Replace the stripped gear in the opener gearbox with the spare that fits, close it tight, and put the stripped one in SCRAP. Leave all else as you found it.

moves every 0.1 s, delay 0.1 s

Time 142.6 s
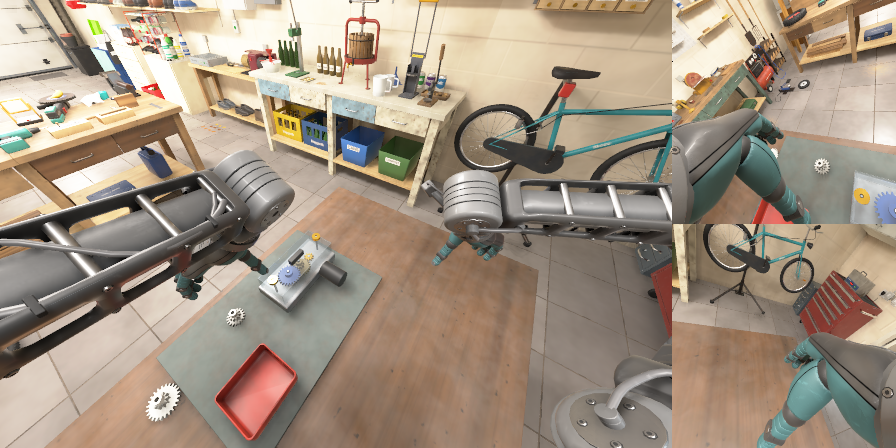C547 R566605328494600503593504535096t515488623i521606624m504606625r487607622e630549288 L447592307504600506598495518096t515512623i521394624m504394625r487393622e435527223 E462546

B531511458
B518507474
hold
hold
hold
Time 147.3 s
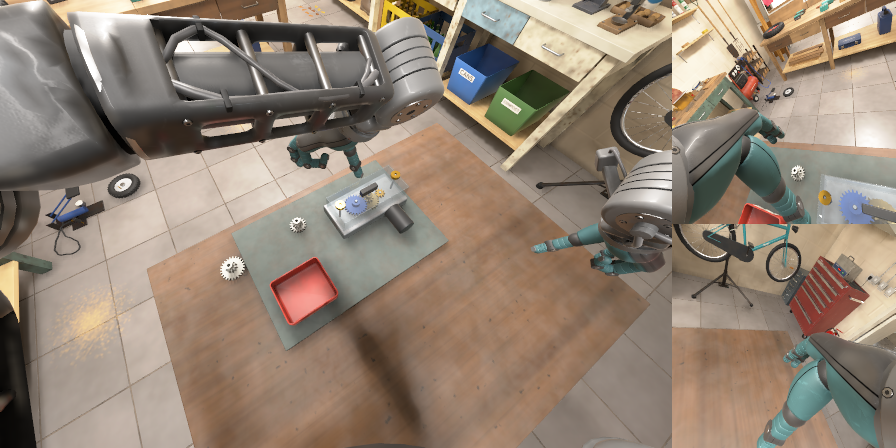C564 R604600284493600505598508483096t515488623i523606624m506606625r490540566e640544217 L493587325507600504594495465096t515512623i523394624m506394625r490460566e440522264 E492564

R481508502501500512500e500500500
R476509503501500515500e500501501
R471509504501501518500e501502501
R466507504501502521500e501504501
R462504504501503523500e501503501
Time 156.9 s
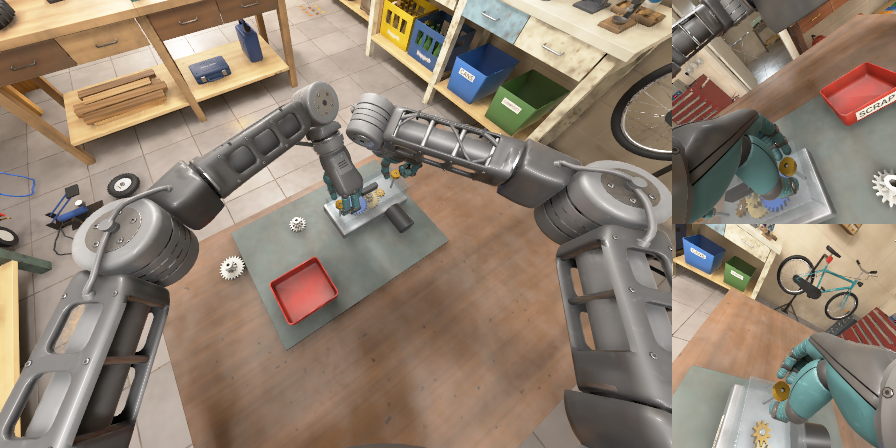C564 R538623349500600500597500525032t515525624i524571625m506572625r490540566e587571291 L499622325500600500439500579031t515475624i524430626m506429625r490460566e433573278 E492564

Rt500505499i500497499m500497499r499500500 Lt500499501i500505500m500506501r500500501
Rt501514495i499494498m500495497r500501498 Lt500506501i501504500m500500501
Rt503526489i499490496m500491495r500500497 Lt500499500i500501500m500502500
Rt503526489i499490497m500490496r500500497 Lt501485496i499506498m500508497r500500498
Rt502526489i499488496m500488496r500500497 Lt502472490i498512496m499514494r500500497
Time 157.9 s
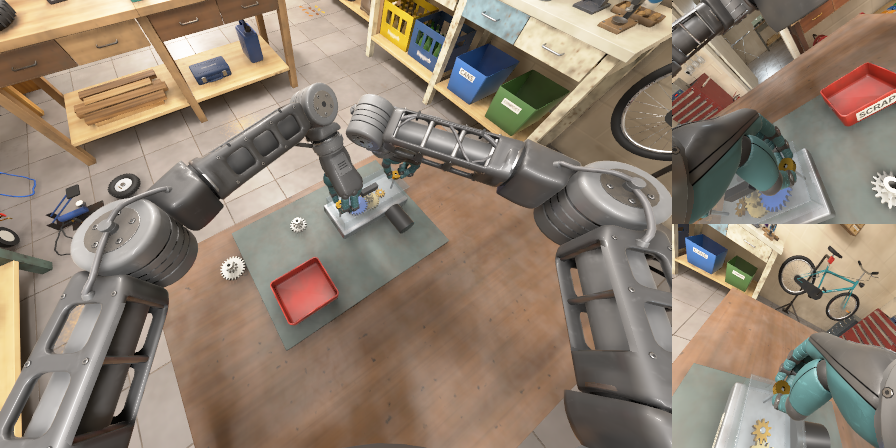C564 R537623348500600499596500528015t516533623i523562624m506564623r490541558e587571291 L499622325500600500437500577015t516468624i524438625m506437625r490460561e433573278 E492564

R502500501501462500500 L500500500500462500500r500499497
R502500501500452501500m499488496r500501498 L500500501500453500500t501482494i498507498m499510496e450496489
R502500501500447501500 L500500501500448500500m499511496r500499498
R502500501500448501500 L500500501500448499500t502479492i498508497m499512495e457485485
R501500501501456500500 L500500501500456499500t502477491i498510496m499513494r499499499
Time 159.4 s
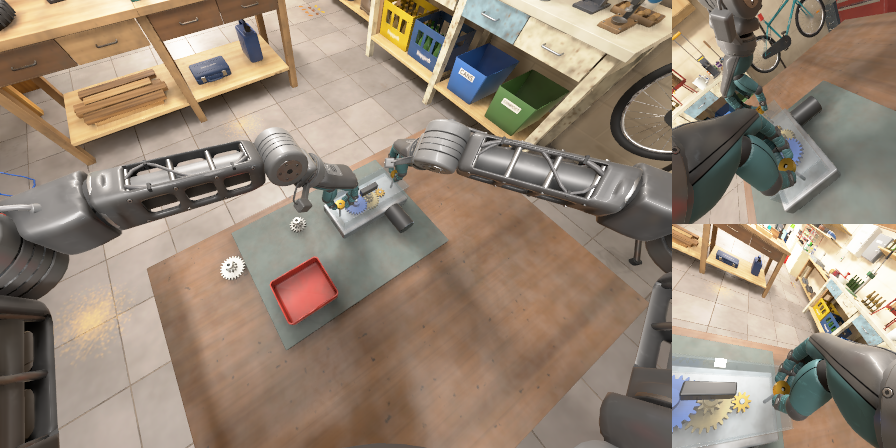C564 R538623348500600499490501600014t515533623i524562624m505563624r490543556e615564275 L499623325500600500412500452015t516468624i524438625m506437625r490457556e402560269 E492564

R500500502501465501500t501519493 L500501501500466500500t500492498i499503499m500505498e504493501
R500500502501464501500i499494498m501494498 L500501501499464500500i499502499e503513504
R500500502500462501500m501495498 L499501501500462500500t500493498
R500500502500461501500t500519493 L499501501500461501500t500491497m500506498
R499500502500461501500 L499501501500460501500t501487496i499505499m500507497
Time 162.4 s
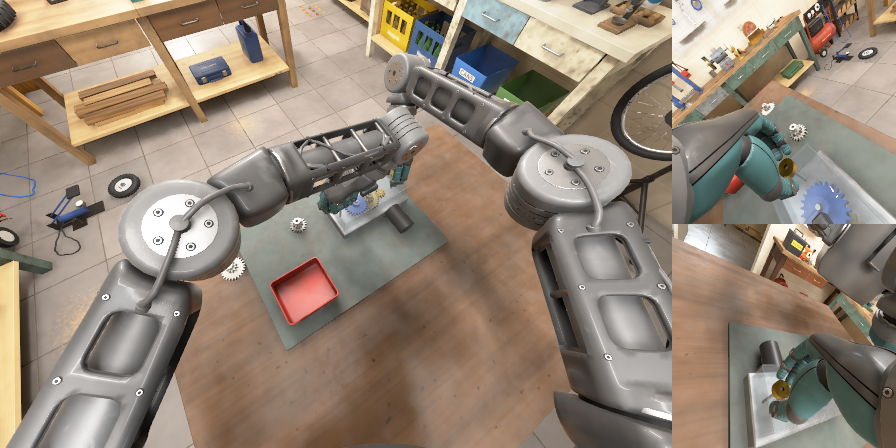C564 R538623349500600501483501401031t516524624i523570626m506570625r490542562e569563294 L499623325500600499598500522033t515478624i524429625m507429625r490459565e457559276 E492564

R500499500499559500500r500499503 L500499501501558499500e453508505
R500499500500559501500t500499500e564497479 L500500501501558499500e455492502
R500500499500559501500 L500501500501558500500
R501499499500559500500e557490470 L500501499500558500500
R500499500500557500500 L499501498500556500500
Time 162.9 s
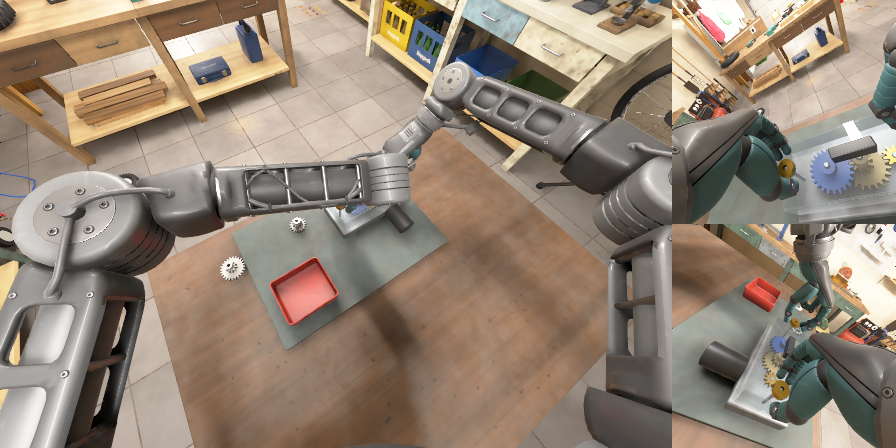C564 R538623349501600500406501466033t515523624i524571626m506571625r490541566e598561286 L499623326500600500567500426034t515478624i524429625m507429625r490459566e434559278 E492564

R500500500501554501500e536480472 L498499499500553499500
R500500499501548501500 L499500499500547499500
R500499499501540501500 L500500500500540500500
R500500500500535500500 L500501500500535500500
R501500500500533500500e493465493 L499500501500533499500
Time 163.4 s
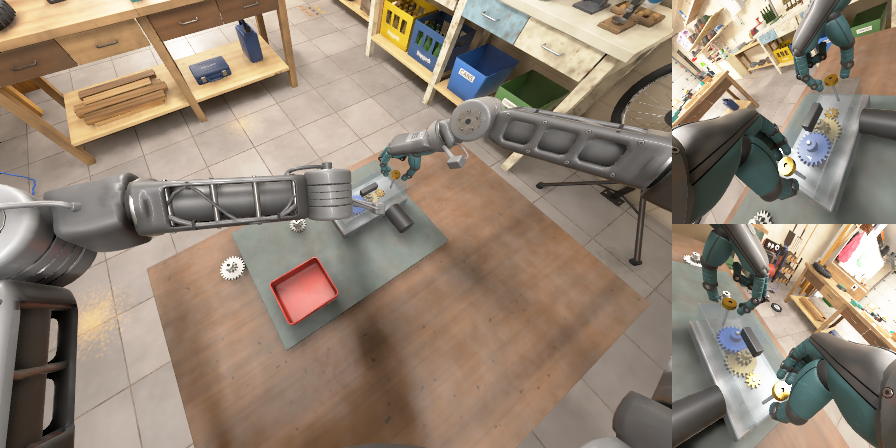C564 R538623349500600500413500549033t515523624i524571626m506571625r490541566e614551274 L499623325499600500488500401034t515478624i524429625m507429625r490459566e411558273 E492564

R500500500500531500500e487462495 L499500500500531499500
R500500500500529500500e487471497 L499500500500529499500
R500500500500528500500e492486499 L500500501500527500500
R500500500500528500500e498499501 L500500501500527500500
R500500500500531500500e502510504 L500500500500530500500
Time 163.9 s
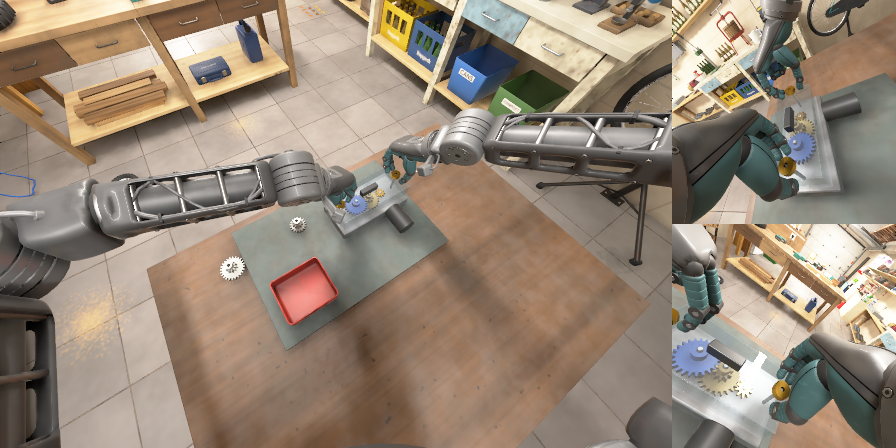C564 R538623349500600500450500587033t515523624i524571625m506571625r490541566e610536272 L499623325500600500439500421034t515478624i524429625m507429625r490459566e402560269 E492564

R500500500500535500500e502519508 L499500500500534500500
R499500500500538500500e499524512 L499500500500537500500
R500500501500540500500e491522516 L500500501501539499500e505533504
R500500500500541500500 L501499501501542499500e513548505
R500500500500543499500t500504500i500495500m500495500 L500500500500544500500t500496500i500503500m500505500e526551508
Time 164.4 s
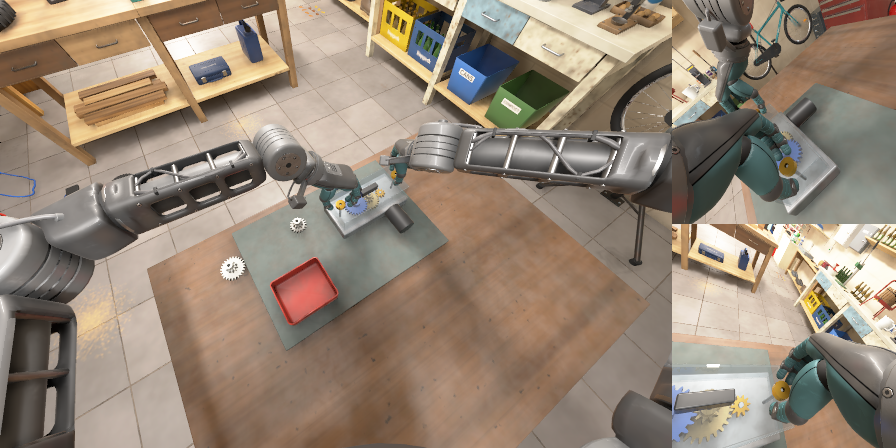C564 R538623349499600499513501599033t515523624i524571625m506571625r490541566e609546276 L499623326500600500404500473034t515478624i524429625m507429625r490459566e401568269 E492564

R500500500500548499500t500505500 L499500500500548500500i500509500
R500500500500553500500i500495500m500495500 L499501500501553500500t500496500i500504500m500505500
R499500500500556500500t500504500i500495500m500495500e456506521 L500500501501556500500t500496500i500504500m500505500
R500500500500556499500t500504500 L501500500501557500500t500496500i500499500
R500500500500540499500m500498500 L501499500501541500500t500496500m499500500
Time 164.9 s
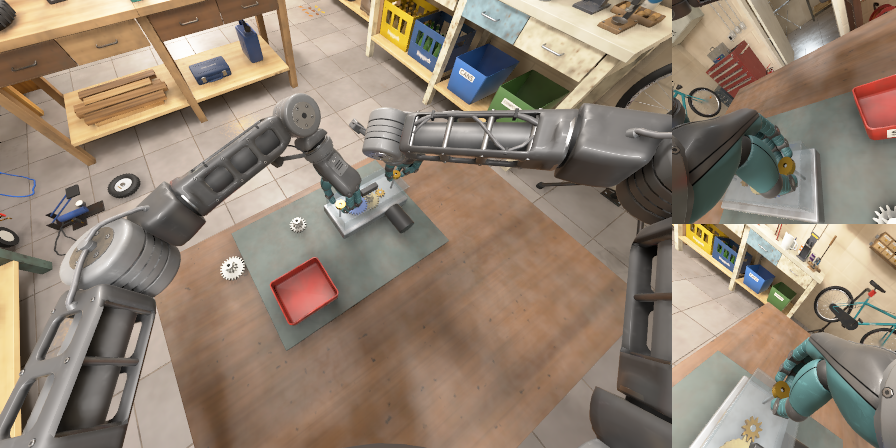C564 R538623348499600500586501550020t515528624i524563626m506563625r490541566e590546287 L499623325500600500420501560022t515472624i524435625m507436626r490459566e421582275 E492564

R500500499500518499500t501505499i500498499m500498499r500500499 L499499500500518501500t500499500i500501500m500501500
R500500499500494500500t502511497i499495498m500495498r500500497 L498500500500494501500t500494498i500504499m500504498r500500499
R500500500500477500500t502514496i499494498m499494497e515491493 L499501500500477501500t500492498i499505499m500506498r500500497
R500500500500460500500t501509498i499495499m499495498r500500497 L499501500500460501500t500494498i499503499m500505498
R500500500500448500500t500509497r500500497e540491482 L499500500500447501500t502493498i499503499r500500497e444507486
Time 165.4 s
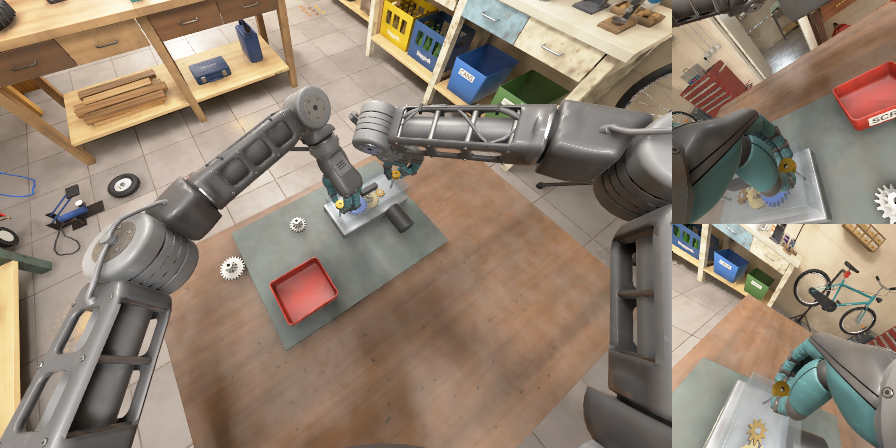C564 R538623348500600500588500547017t516530624i523562625m506562625r490541563e585548289 L499622325500600500423500564017t514469624i523437625m506437625r490459564e429580277 E492564

R501500500500444500500t500510497i499495498 L499501500500443500500t502492498i500504499m499506498r500500497
R500500500500447500500t499512496i499494498r500500497e543501478 L499501500500446499500t502490497i499505499m499507497
R500500500500450501500t499513496m500495498 L499501500500450499500t502489497i499506499r500500497
R500500500500454501500t499514496i499493498r500501497e534506479 L499500500500453499500t502487496i499507498m500507497
R501499501500456501500t500515496i499491498m500492497 L500501500500455500500r500499497
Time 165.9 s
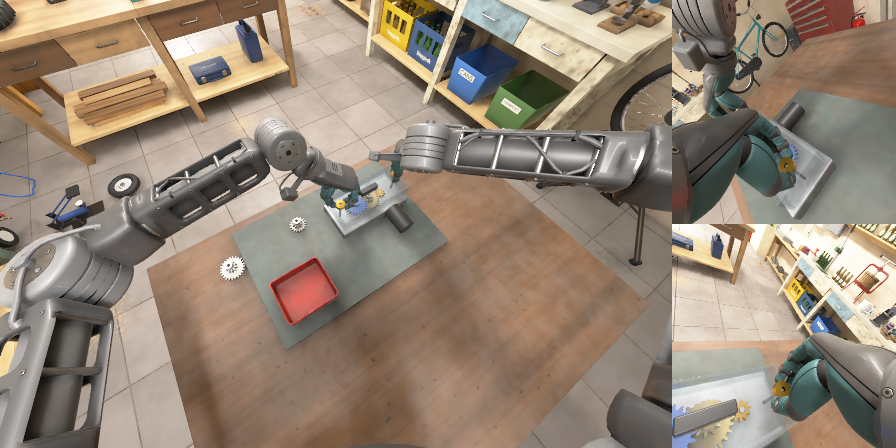C564 R538623348500600500514500599016t515530624i523562625m506562625r490541559e606547279 L499623325499600499403499475016t515468623i524437625m506438625r490459560e405581269 E492564

R500499501500459500500r500501498 L500501500500459500500
R501500501500463500500e515506489 L500500500500463500500r500499498
R500500501500466501500 L500500500500465500500e503498502
R500500501499466501500t499511497i499495498m500495498r500501499 L500501501500466500500t501489497i499506498m500506498r500499499
R500500501499466501500t499509497 L500501501500466500500t501493498i499504499m500504499
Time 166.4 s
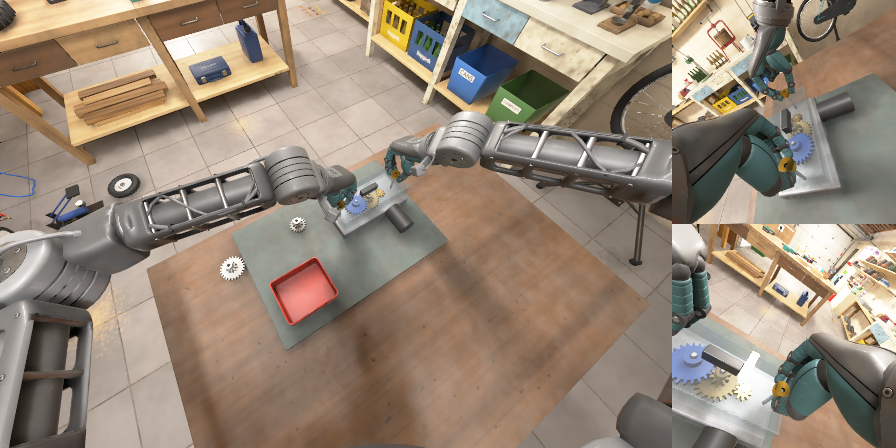C564 R538623349500600500448500585016t515530624i524561625m506561625r490542557e616550272 L499623325500600500441500419016t515468623i524438625m506438625r490458557e401576268 E492564

R500500501500466500500t499508498i499496499m500497499e505527502 L500500501500466500500t501491498m500505499r500499499
R500499500501466500500t499505499i500498500m500498500 L500501501500466500500t501488497i498505499m500505498
R500500500500464500500t499508498i500497499m500497499r500500501 L500501500500465500500t501486496m500506498
R500500501500461500500t499507498 L500501501499461500500t501484495i499508498m500507497e531498512
R500500501500458501500 L500501501499458501500
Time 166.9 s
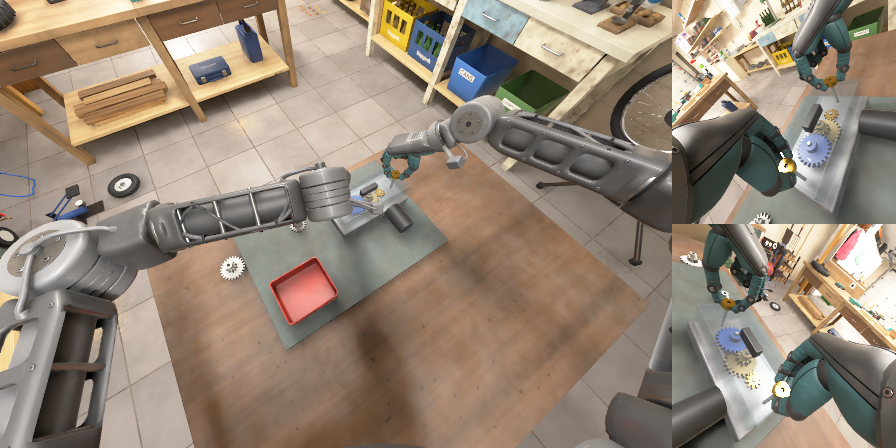C564 R538623349500600500408501539017t515529624i524561625m506562625r490543556e617561273 L499623325501600500500500400016t515469624i523438625m506439625r490457556e409577272 E492564

R500499501500452501500e472512522 L500501501499452501500
R500499501501445500500t499509497i499495498m500496498 L501501500499446501500e548488511
R499499501501441500500t499511497i499494498m500494498r500500499 L501501500499441501500t502485496i498506498m500507498e554468510
R499500501500439500500i499493498 L500501500499439501500e554471506
R499499501500439500500t499514496i498492498m500493497 L500501500500439501500
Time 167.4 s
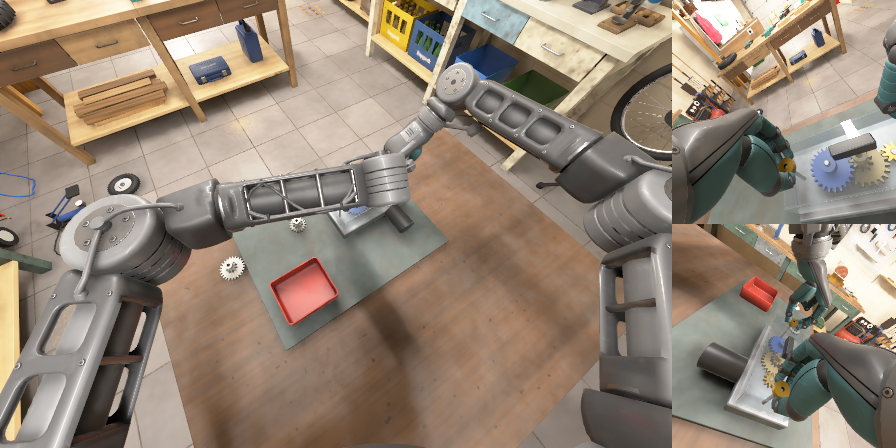C564 R538623349500600500414500450017t515530624i524562625m506562625r490543556e600567285 L499622325500600500580500440016t514469624i524439625m506439625r490457556e432571278 E492564

R499499500501439500500 L500501500499440501500t503487496i499505498m500506498
R499500500501443499500 L500501499499444501500t503489497i499505499m500505498e545474493
R499500500501450499500e454492507 L500501500500450500500t503490497i499504499e540479493
R499499500501456499500t499510497i499494498m500495498e465481503 L500501500500456500500t502492498i499504499m500504499e533489492
R500499500501467499500t500504499i500497499m500498499 L500501500500468500500t501496499i500502499m500502499e521496493
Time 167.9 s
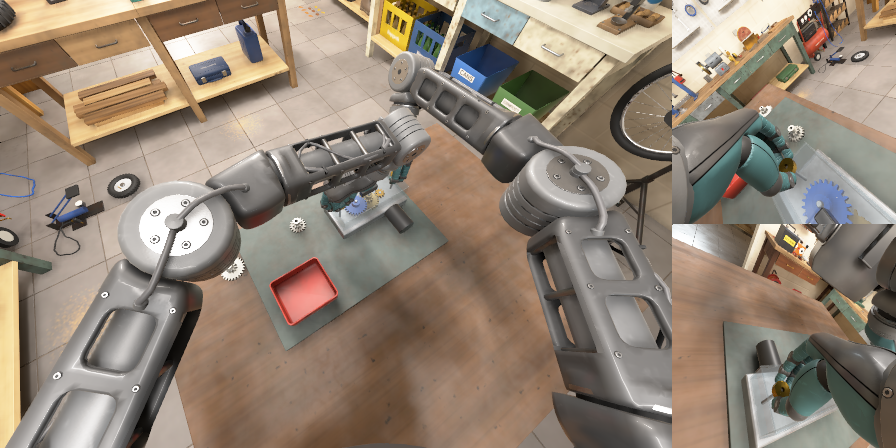C564 R538623349498600499495499400016t515530624i523562625m506561625r490543556e571567294 L499622325499600500594501535016t515470624i524438625m507439625r490457556e456561276 E492564

R500499500501480499500t500499500i500501500m500501500e488487501 L500501500500481499500t499500500i500499500m500499500
Rt500498500i500503500m500503500 L500501500500492499500t500502500i500497500m500497500
R500500501501497499500t499496500i500505500m500505500 Lt500504500i500495500m500495500
Rt500493500i500508500m500508500r500499504 L501500500500500500500t501507500i500492500m500491500r500502504
R501500500500500499500t500496500r500498506 L500500500i500494500m500493500r500501505
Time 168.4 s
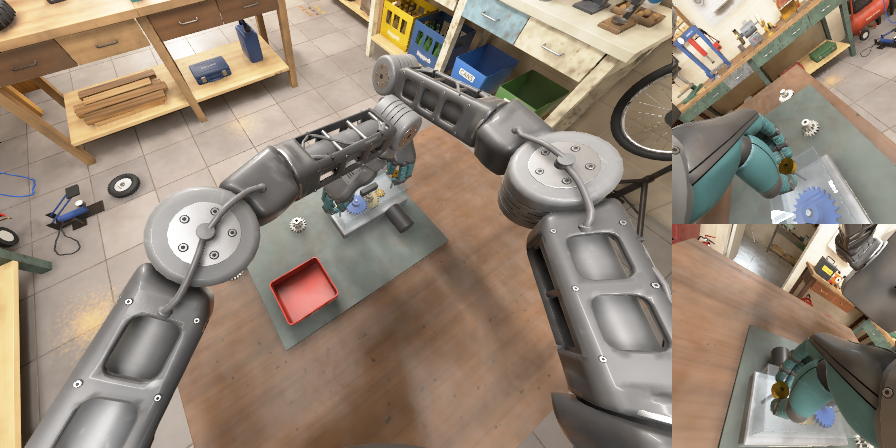C564 R537623349499600500521500402025t515526624i524566625m506566625r490543556e565562295 L499622325500600500582500557024t514473624i524434625m507434625r490457556e462560275 E492564

R501500500r500498507 L500500500t500503500r500501505
R500500500500502500500i500501500r500499505 L500500500500502500500r500501506
R500500500500519500500r500500504 L500501499500519500500
R501500501500541499500 L499501499500541500500m500501500r500501504e474495506
R503500501500555499500 L500500499500554500500e459506508
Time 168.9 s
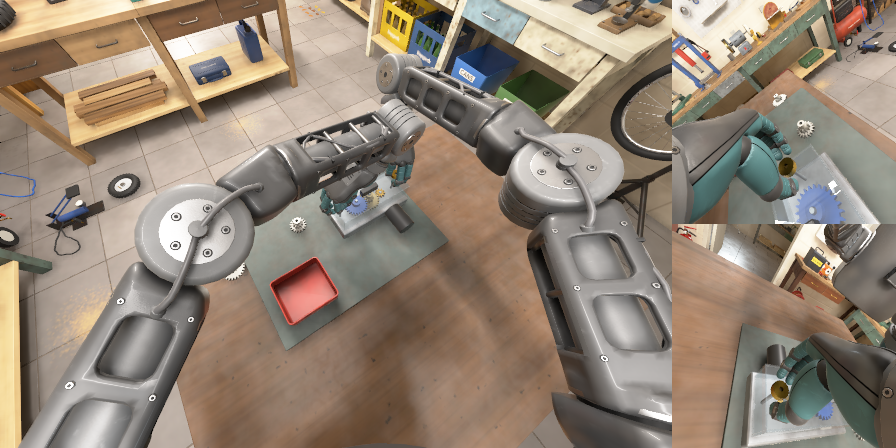C564 R538623349500600500502500400033t515523624i524571626m506571625r490541565e566562295 L499622325500600500591500541034t515478624i524429625m507428625r490459565e461559275 E492564

R501500500500559500500 L501499501500558499500e454515508
R501500500500559500500 L500499501501558499500e453508505
R500499500500559500500 L500500501501558499500
R500499500500559500500 L500500500500558500500
R500499499501559500500 L500501499500558500500
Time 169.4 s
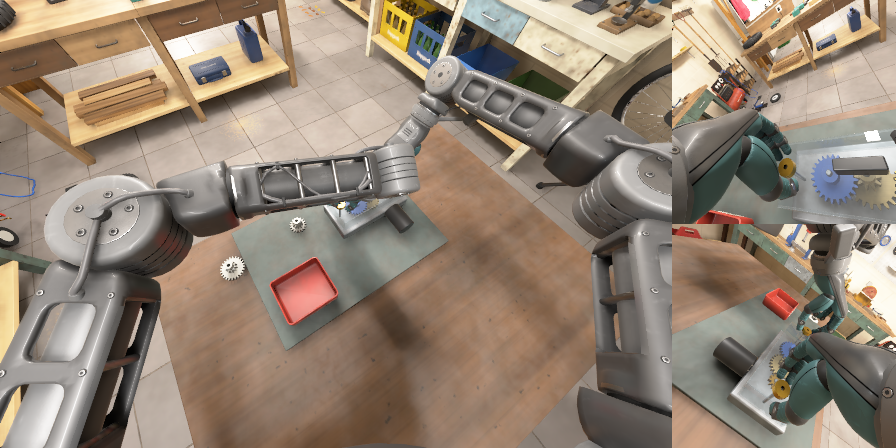C564 R538623349501600500415501448033t515523624i524571626m506571625r490541566e591561289 L499622326500600500581500442033t515478624i524429625m507429625r490460566e438561278 E492564

R500500499501556501500 L500500499500555500500
R500500499501552501500e537485472 L499501499500552500500
R500500499501547501500 L499501499500547499500
R500499500501540500500e513475483 L499500500500540499500
R500500499500535500500 L499500500500535499500
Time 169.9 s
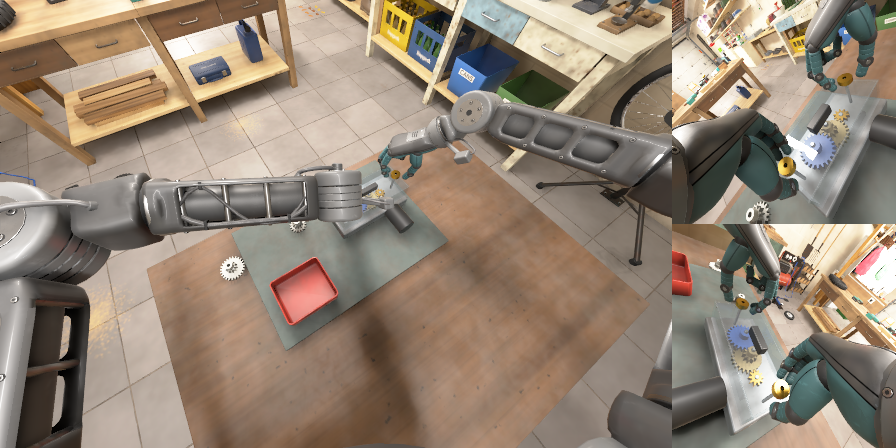C564 R538623349501600500407501538033t515523624i524571626m506571625r490541566e613554275 L499623325500600500502500400033t515478624i524429625m507429625r490460566e415559274 E492564

R500499500500533500500 L499500500500533500500
R500500500500532500500 L499500500500531500500e481502492
R500500500500530500500e490474497 L500500500500529499500
R500500500501528500500e495489499 L500500501500528499500
R500501499500528500500e500503501 L500501500500527500500
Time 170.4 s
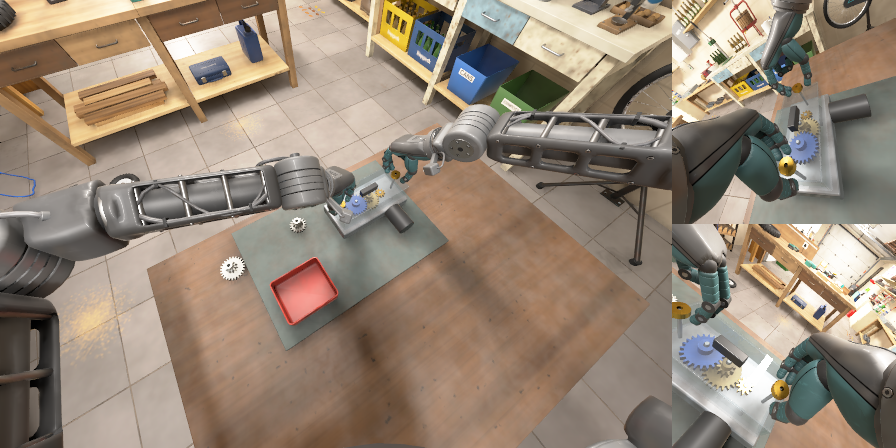C564 R538623349500600500442500581033t515523624i524571626m506571625r490541566e612539271 L499623325500600500448500415033t515478624i524429625m507429625r490460566e403560269 E492564

R500499500500531500500e501512505 L499500500500530500500
R500500501500535500500e500520509 L499500500500534500500
R500500501501538500500e495522513 L499499501500537500500
R500500500501540500500e496513509 L500499501501539500500e506533504
R499500500501542500500e476501518 L501499500501542499500e515549506
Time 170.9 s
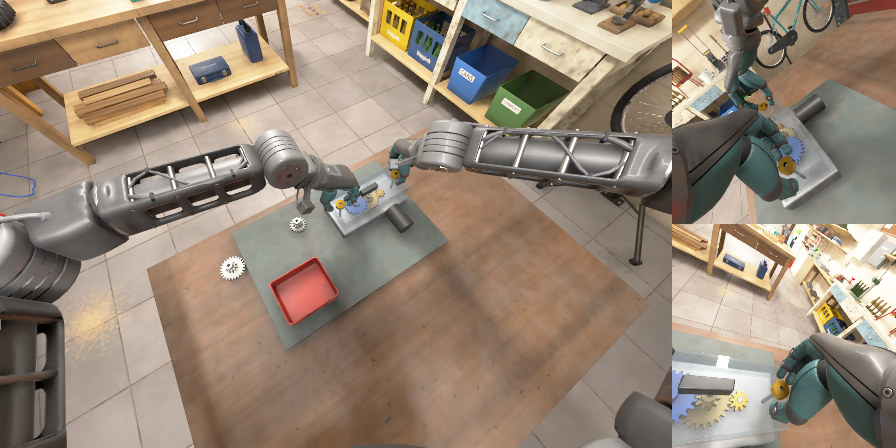C564 R538623348500600500498500600033t515523624i524571626m506571625r490541566e611546274 L498622325499600500409499458033t515478624i524429625m507429625r490460566e400565268 E492564

R499500500500544500500t500504500i500495500m500496500 L500501500500544500500t500496500i500503500m500505500e525551507
R499499500500548500500i500494500 L499500501500548500500i500509500
R500500500500552499500t500504500i500494500m500495500e456499522 L500501501500553500500t500496501i500503501m500505500
R500500500500556499500t500503500i500495500m500495500 L501499500501557500500t500496500i500504500m500505500
R499500501500556499500t500503500m500495500e454507519 L500500500501557500500t500496500i500503500m500501500
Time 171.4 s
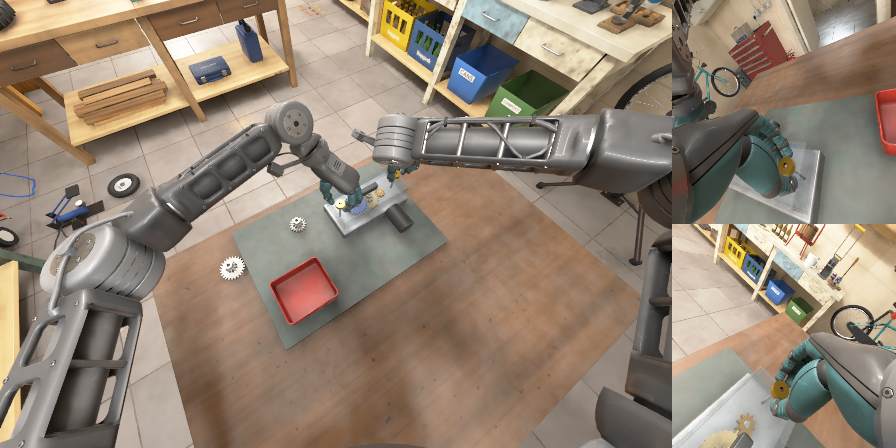C564 R538623348500600500574500567023t515527624i524565626m506566625r490541566e595546285 L499623325500600499409500542024t515473625i524434626m507434626r490460566e415582273 E492564

R500501499500540500500t500503500m500497500 L500500500501540500500t500498499i500502499m500501499
R500499499500518500500i500498499m500500499 L500500500500518500500t501494498i499503499m500503498r500500499
R500500500500495500500t501508497i499495498m500498498r500500498 L499500500500495501500t501487496i499505498m499506497r500500497
R500500500500477500500t501509498m500497499r500500497 L499500500500477501500t501484495i499507498m499507497
R501500500500460500500t501506498m500498500r500500497e529491488 L499500500501460501500r500500497
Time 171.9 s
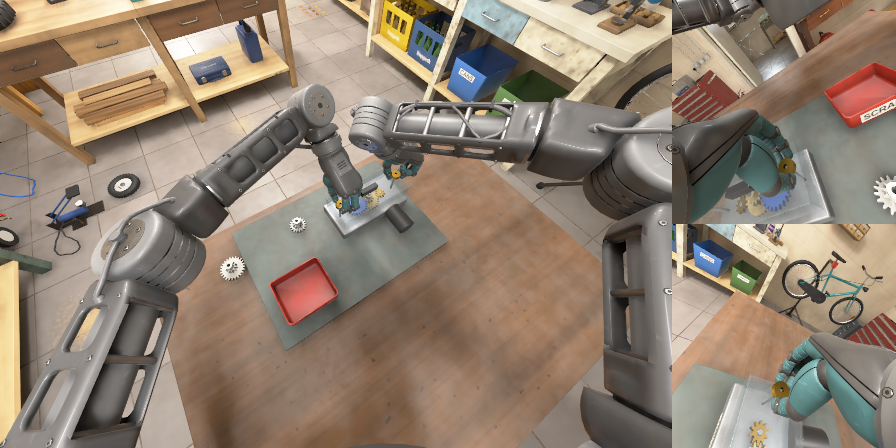C564 R538623348500600500594500534018t515529624i523562625m506562624r490541564e583548290 L499623325500600499431500573017t515470623i524438625m506437624r490460564e432580277 E492564

R501500501500447500500t500507499i500494499m500498500r500500497 L499500500500447501500t502486496i499507498r500500497
R500500500500444500500t500510498r500500497e545495479 L499500500500444500500m500507498r500500497e445504484
R500500500500447500500t500512497i499493498m500497499 L499500500500446499500r500500497
R500500500499450500500t500513496m500496498r500501497e539504478 L499500500500450499500r500499497
R501500500499453501500i498492497 L499500500500453500500
